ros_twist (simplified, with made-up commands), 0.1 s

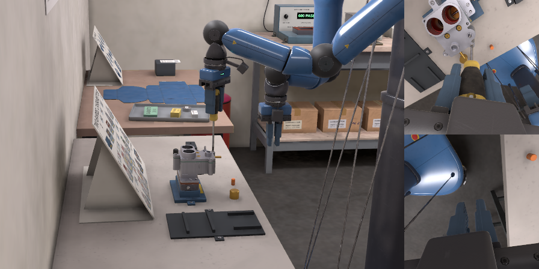R 332 -98 133, 0 -1 -100, 94 -33 0, 14. L 542 -107 260, 0 0 -100, -89 -47 0, 31. Base. Camera 1401 1511 746, -43 -85 -30, -89 45 2

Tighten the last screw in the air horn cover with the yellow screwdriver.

right_twist: {linear: {x: 0.000, y: 0.000, z: 0.000}, angular: {x: 0.00, y: 0.00, z: 0.00}}
right_gripper: {position: 0.014}
left_twist: {linear: {x: 0.009, y: -0.005, z: 0.000}, angular: {x: 0.01, y: -0.02, z: -2.28}}
left_gripper: {position: 0.000}
cmd_vel: {linear: {x: 0.000, y: 0.000}, angular: {z: 0.00}}
